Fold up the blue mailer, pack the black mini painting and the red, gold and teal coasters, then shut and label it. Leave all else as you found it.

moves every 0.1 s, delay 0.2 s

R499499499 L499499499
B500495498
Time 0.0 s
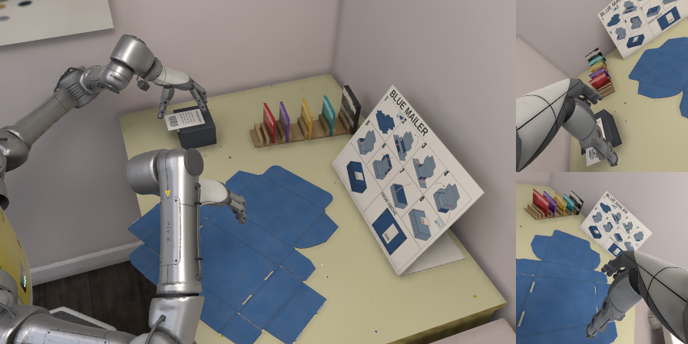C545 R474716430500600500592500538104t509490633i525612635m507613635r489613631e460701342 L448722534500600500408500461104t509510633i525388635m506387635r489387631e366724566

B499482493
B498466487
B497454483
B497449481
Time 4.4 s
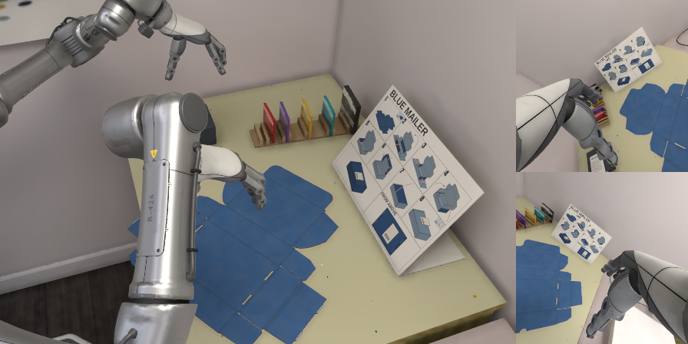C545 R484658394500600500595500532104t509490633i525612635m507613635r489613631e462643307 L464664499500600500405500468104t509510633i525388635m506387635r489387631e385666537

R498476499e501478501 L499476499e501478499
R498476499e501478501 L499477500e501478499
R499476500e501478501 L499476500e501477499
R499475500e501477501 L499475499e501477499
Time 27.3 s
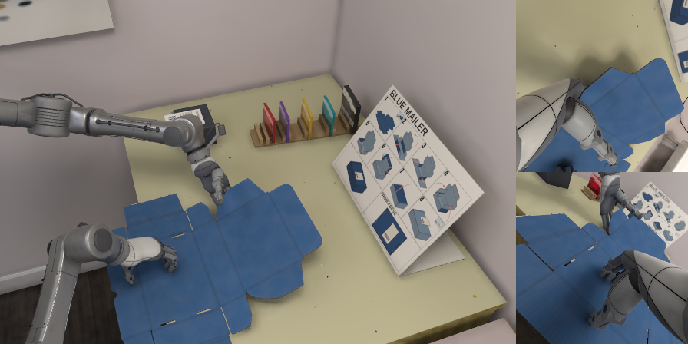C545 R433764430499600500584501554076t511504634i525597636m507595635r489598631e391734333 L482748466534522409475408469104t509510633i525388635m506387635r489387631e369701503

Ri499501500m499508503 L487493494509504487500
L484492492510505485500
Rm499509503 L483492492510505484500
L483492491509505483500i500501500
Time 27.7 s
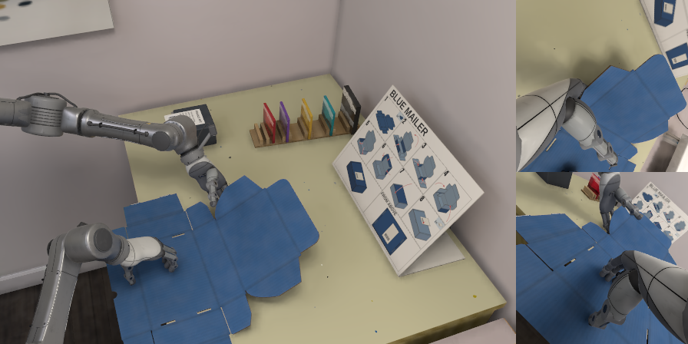C545 R433764430499600500584501554077t511504634i525598636m507595635r489598631e391734333 L478746465533526409460417462104t509510633i525388635m506387635r489387631e360704507

Rm498509503 L483493491509505483500
Rm498510503 L482493490510505483500
L482494490510505484500i499502500
Ri501500500m498511502 L483495491511506484500i499504501
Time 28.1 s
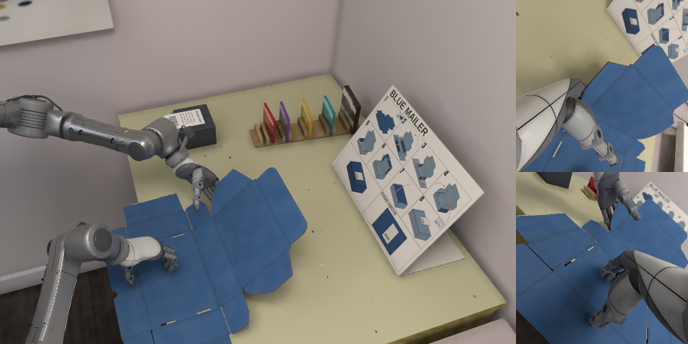C545 R433764430499600500584501554077t511504634i524598636m507596635r489598631e391734333 L472743462533530410441432456104t509510633i525387635m506387635r489387631e352708509

L484496491511507485500i499507502
Rm498511502 L483497491512507485500i499510503
Rm498512502 L482497490512508486500i498511503
L479497490512509486500i498511503
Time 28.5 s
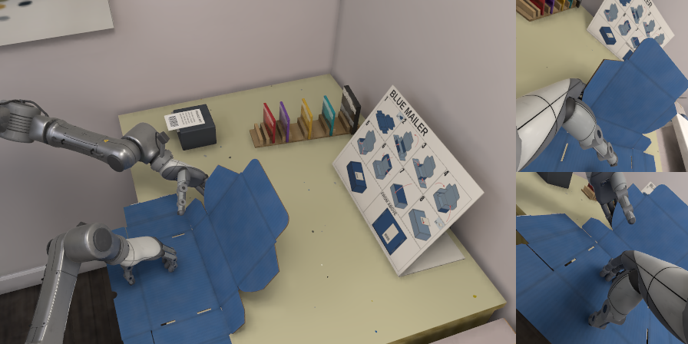C545 R433764430499600499584501554077t511504634i525598636m506596635r489598631e391734333 L464741460533537413422458453104t509510633i525388634m506387635r489387631e339713510

L476498488513509487500
Ri500499500 L470499486513509488500i499508502
Rm499513503 L465501484512509488500i500506501
R500511496 L463505484510509489500i500506501
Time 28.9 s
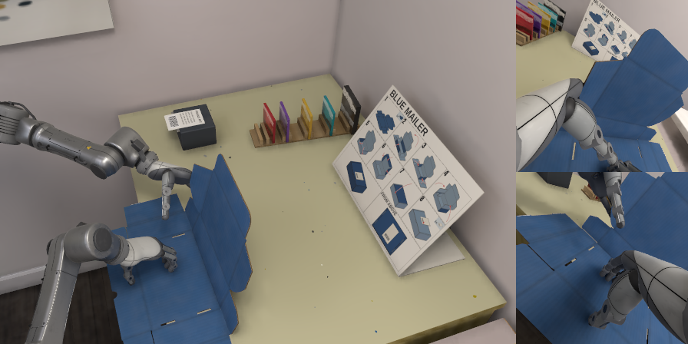C545 R433764430499600499584501554078t511504634i525598636m506597635r489598631e391734333 L455740457532547417412483456103t509510633i524394637m506387635r489387631e329715511

L465509484508508491500
Rm500513502 L473515487506507494500
L483518490504505496500
L489520492i498508502
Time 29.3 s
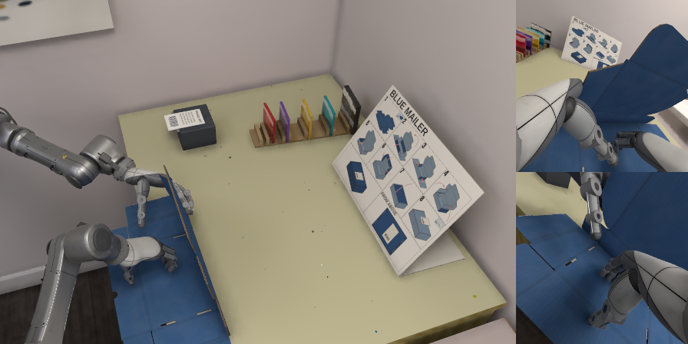C545 R433764429500600499584501554077t511504634i525597636m506597635r489598631e391734332 L440742453532552420406503465104t509510633i525392636m506387635r489387631e316717511

Rm501513502 L493522492i497508502m500501500
Rm501512502 L494521492i496508501
L494520491i496506501r498503501
Rm501511502 L496517491501502504500
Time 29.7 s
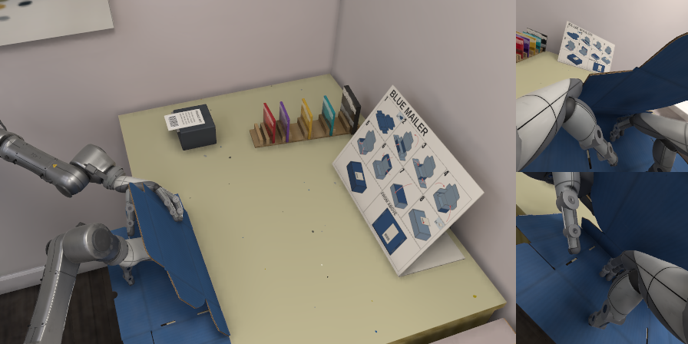C545 R433764429500600499584501554078t511504634i525597636m506599635r489598631e391734332 L435748452533551421406509467102t509510633i526396637m507387635r490385631e311720509

L498512493i498500500r496504501
Rm501510502 Li499500500
L501510493
Li499500500r495505502
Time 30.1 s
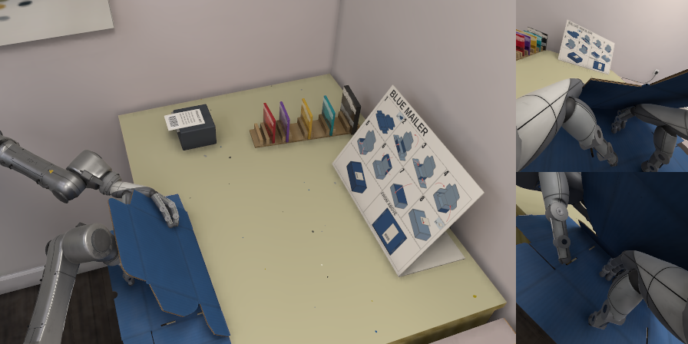C545 R433764429500600500584500554078t511504634i525597636m506599635r489598631e391734332 L433751451533552421406509467101t509510633i524399637m507387635r491384630e309720508

Lr495506503
Li499500500r494507503
Rm501509502 Li499499500
Lr494508502
Li500498499r494508502
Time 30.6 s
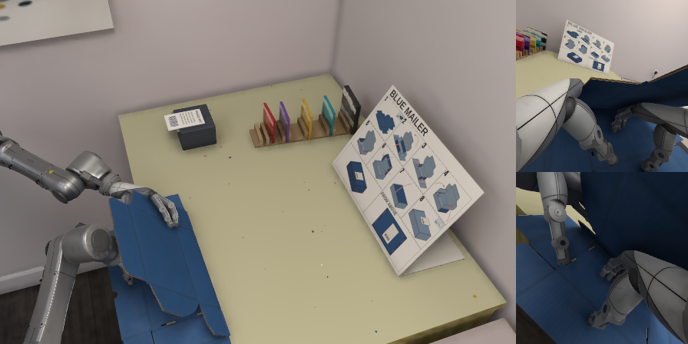C545 R433764429500600500585500553078t511504634i525597636m506599635r489598631e391734332 L433751451533552421406510467102t509510633i523397637m507387635r491384631e309720508

Rm502509502 Li501495499r493509502
Li502492498r493509503
Li502493498r493509503
Rm502508502 Lr493509503
Lr493510503
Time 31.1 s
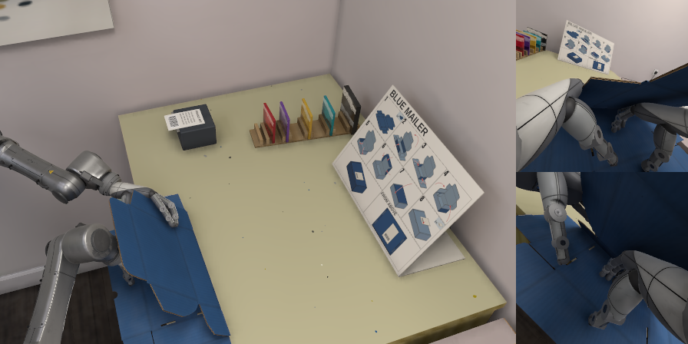C545 R433764429500600499585500553078t511504634i525597636m506599635r489598631e391734332 L433751451533552421406510467104t509510633i524390636m507387635r490385631e309720508

Li500496499
Rm501508502
hold
Lr493510502
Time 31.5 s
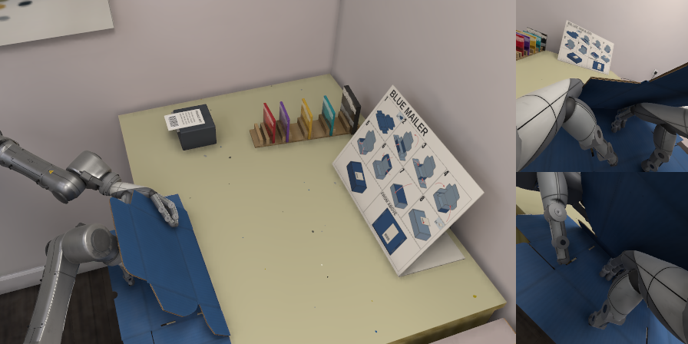C545 R433764429500600499585500553078t511504634i525597636m507599635r489598631e391734332 L433751451533552421406510467104t509510633i525391636m507387635r489386631e309720508

hold
Ri500501500m501507503 Lr493511502
hold
hold
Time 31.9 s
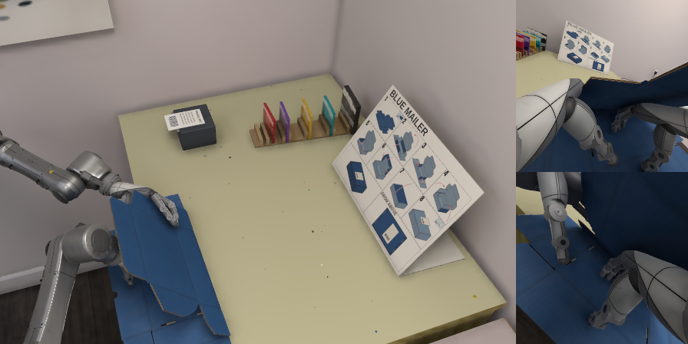C545 R433764429500600499585500553078t511504634i525598636m506599635r489598631e391734332 L433751451533552421406510468104t509510633i525388635m507387635r489386631e309720508

Lr493510503
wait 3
Lr493511503
hold
Rm501507502 L501509493
L502508494
L506505495
L511502497
L517499499501501505500r495509501e522491510
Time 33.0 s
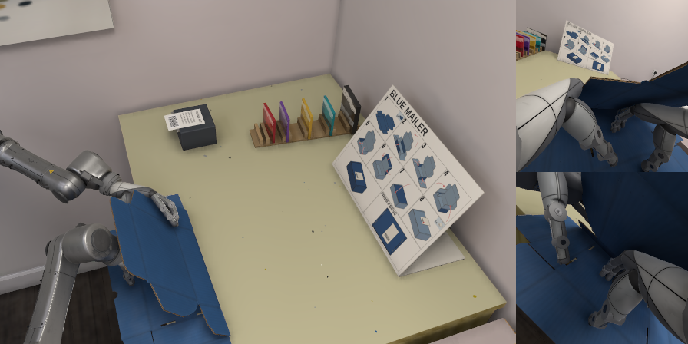C545 R433764429500600500585500553078t511504634i525598636m506598635r489598631e391734332 L433751451533552421406510468104t509510633i525388635m507387635r488387632e310720508

L522498502503501505500r496504500
Rm501506502 L528499505506501506500r497500500
L529498509508500506500r498497500
L526494519509500505500r502495499
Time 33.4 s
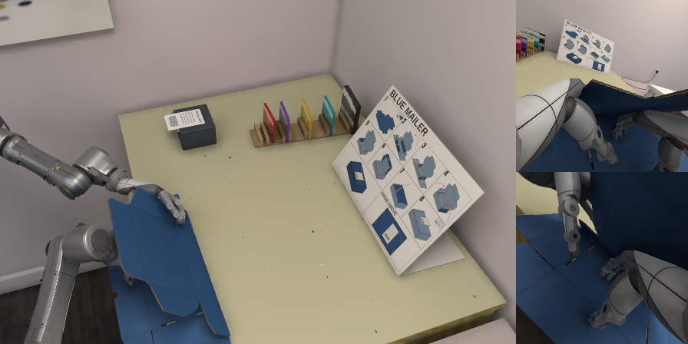C545 R433764429500600499584500554078t511504634i525598636m507598635r489598631e391734332 L440749453530555422405508468104t509510633i525388635m507387635r483396633e320717511

Ri500499500 L520490526508500504500r505493498
Rm500508503 L510482535506500503500r506493498
L500477538r505496499
L497483526
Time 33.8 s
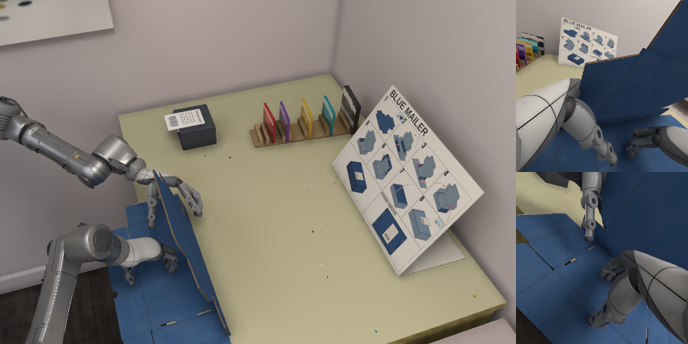C545 R433764429500600499584501554077t511504634i525598635m507597635r489598631e391734333 L450746461527565429405505469104t509510633i525388635m507387635r485390632e329707519

Rm500509503 Lr501499500
hold
L501500498501500500500
Ri500501500
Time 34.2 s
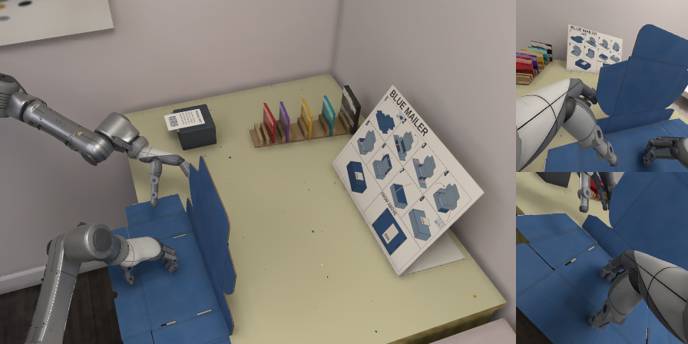C545 R433764429500600499584501554077t511504634i525597635m507597635r489598631e391734333 L449741471526566430405505469104t509510633i525388635m507387635r489387631e328700524

hold
Rm500509502
hold
Rm500510502
L501501499
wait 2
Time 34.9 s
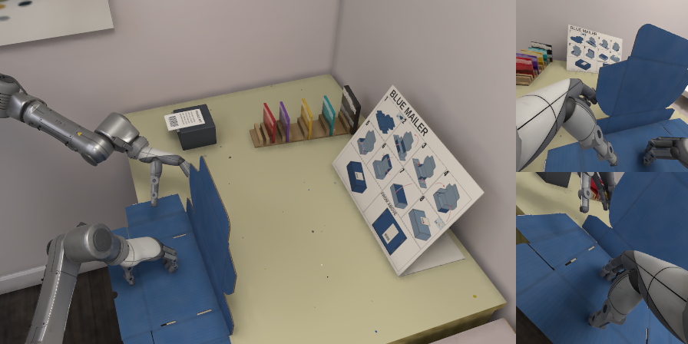C545 R433764429500600499584501554078t511504634i525598636m507597635r489598631e391734333 L449741470526567430405505469104t509510633i525388635m507387635r489386631e328701524

L501500499
hold
L498494507
L494484522i501500500
Rm500510502 L493479530
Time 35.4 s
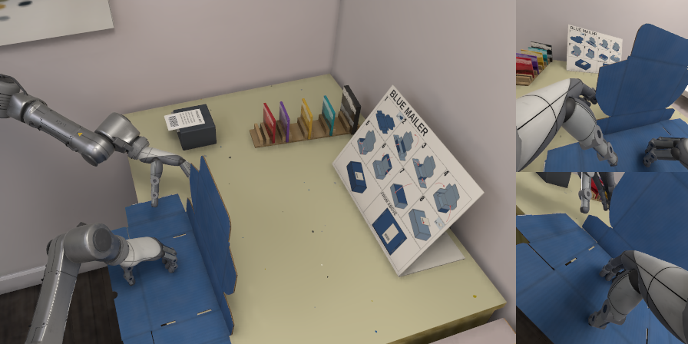C545 R433764429500600499584501554078t511504634i525598636m507597635r489598631e391734333 L449740471526567431405505469104t509510633i525388635m507387635r489386631e328700525

L494483524
L497490514i500499500
Rm500510502
hold
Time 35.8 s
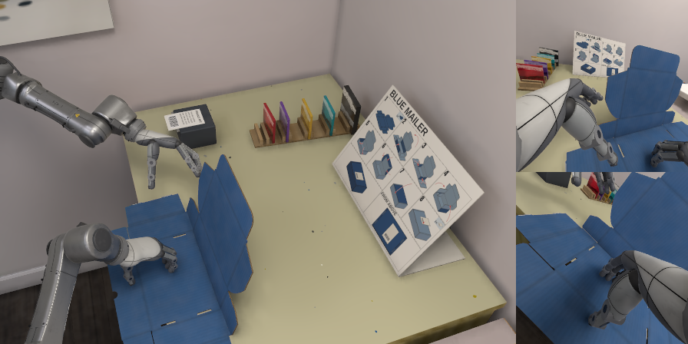C545 R433764429500600499584501554078t511504634i525598636m506598635r489598631e391734333 L447734481526567430405506469104t509510633i525388635m507387635r489386631e325689531

L500500499
Rm500511502
hold
R500510497t500501500i500499500m500503502r500498500 L500500498t501496501i499503501m500502501r500502500
R500505497t501505500i500495500m500496501r500495500 L497502492503499499500t501493501i499507501m500506501r500506500
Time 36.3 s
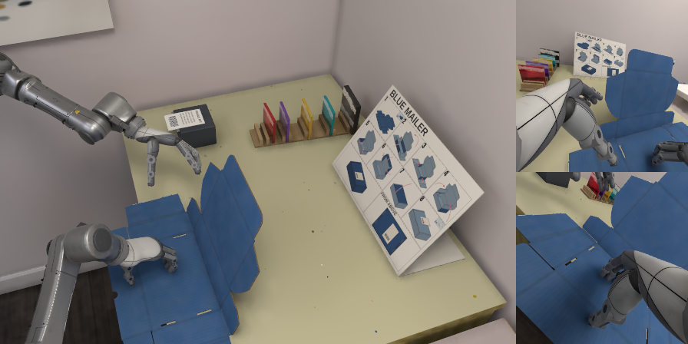C545 R433764429500600499584501554078t511504634i525598636m506598635r489598631e391734332 L446733482526567431405505469104t509510633i525387635m507387635r489386631e325688532

R501499497498498504500t501508500i500492500m500491501r500491500 L492503484506499498500t502490500i500510500m500509500r500509500
R504493496498494503500t502510500i500489500m500488500r500490500 L485505472511499497500t502490500i500511500m500511500r500510500
R507489495499490502500t502510500i500490500m500488500r500495500 L479505462515498495500t502490500i500509500m500511500r500510500
R510490495501485501500t501504500i500495500m500496500r500495500 L474507455517497494500t502490500i500510500m500511500r500511500e480550464
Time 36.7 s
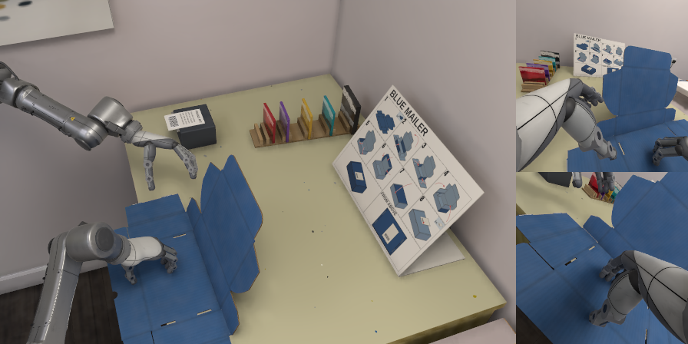C545 R434763429497600498582504557063t512511634i525590636m507590636r489590631e393733332 L444735476528572437405510469086t510500634i525398635m507396635r489395631e321697527

R513494496501481501500t500503500i500497500m500497500r500496500 L473508453518497493500t502490500i500510500m500511500r500511500e481548460
R515499495501480500500i500498500 L473509452519497493500t500496500i500501500m500501500r500506500e484545457
R516500496502480500500t500511499i499493499m500495499 L474510452519497493500t501484499i500508500m500504499r500505500e486542453
R515500495502480500500t500501500i500499500m500499500 L474510452519497494500t500499500i500502500m500502500r500502500e486538451
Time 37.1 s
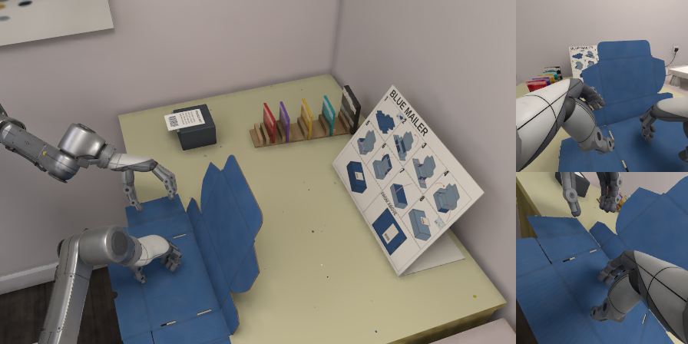C545 R438760427497600497568504573053t513516634i525585636m507585636r489585631e400729328 L434738461537581455408525469065t512489634i525409636m507408636r489407631e314712516

R515499495501480500500t500500501i500501500 L473510451519497494500t500494500i500504500r500503500e486534449
R515499495501480500500t499496500 L473511451519497494500t499505500m500502500e486530449
R514500495502480500500 L474511452519497494500r500501500e486526450
R514500495502480500500 L475511453518498494500e486520452
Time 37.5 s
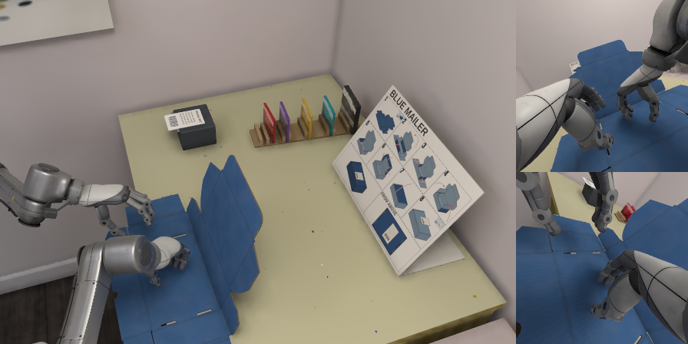C545 R445760426498600498541503591049t513518634i525583635m507583635r489584631e412719320 L422743441548586484414543474056t513484634i525412636m506410636r489411631e305732490

R515500495502480500500 L477512454517498494500e487516456
R515499496501480500500 L483514457513498495500t500501500e493512461
R514500496501480500500 L490516460509499497500e500510466
R515499496501480500500 L498518463505500499500e506507471
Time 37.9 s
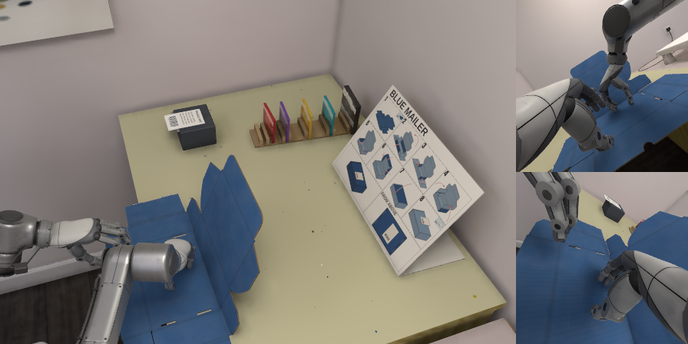C545 R451760424499600500516501599049t513518634i525583635m507583635r489584631e420712317 L414747425555583505418555482059t513486634i525412636m506411635r489411631e300738475

R515500496502480500500 L504521466e510506475
R515499496501481500500 L507526473e511504481
R513500497501481500500 L508530480e511503487
R510502498501484500500 L506529489e509502494
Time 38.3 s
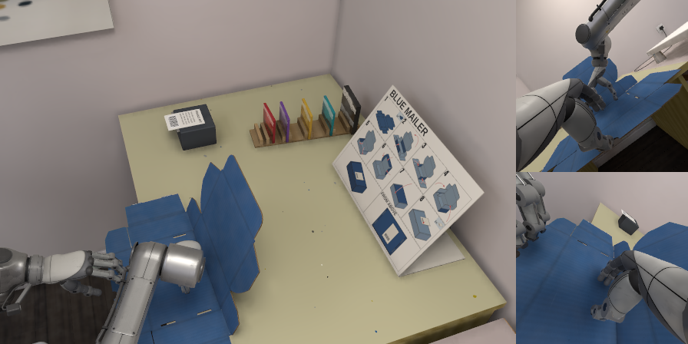C545 R458761422499600501484499599049t513518634i525583635m507583635r489584631e430700318 L414757409556582511420557485059t512487634i525412636m506411635r489411631e303742460

R507506498501488500500 L504525496e507501500
R504510498500493500500 L502516500
R501512499 L503507501
R499511500 L506501503
